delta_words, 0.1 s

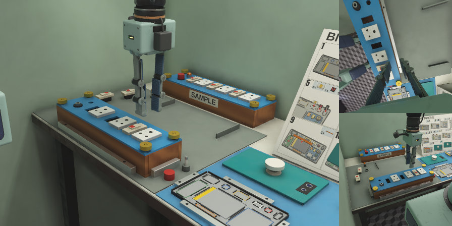R -40 297 766, -1 100 0, 72 1 69, 33. Base. Camera 1200, 1 38 92, 100 -2 0

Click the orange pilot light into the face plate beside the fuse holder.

R left 1 away 64 tipaway 0 close 5 B500500500
